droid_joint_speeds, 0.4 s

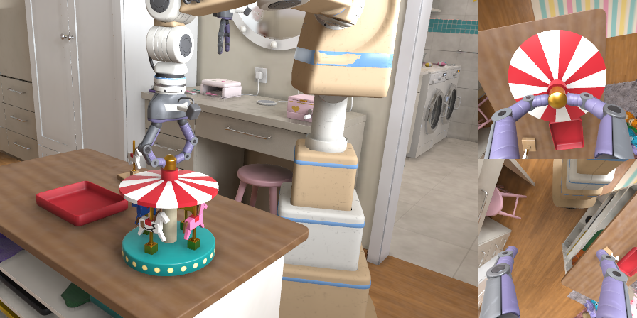R joints 127 23 -103 105 -83 32 80, 364 -186 1093, 0 0 -100, 0 100 0, 126, tips 0 -74 146, 0 74 147. L joints 106 70 -119 89 -75 5 -19, 345 523 900, 0 0 -100, 61 79 0, 20, tips 0 19 129, 0 -18 130. Torso joints 523. Base. Camera 112 1317 1177, 11 -95 -30, -99 -13 5

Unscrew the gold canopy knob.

[0.00, 0.01, 0.00, 0.01, 0.00, 0.00, 0.00, 0.00, 0.000, 0.000, 0.000, 0.000, 0.000, 0.000, -0.20, 0.04, 0.30, 0.00, -0.11, -0.08, 2.06, 0.96, 0.000, 0.000, 0.000, 0.000, 0.000, 0.000, -0.001, 0.000, 0.000, 0.000]
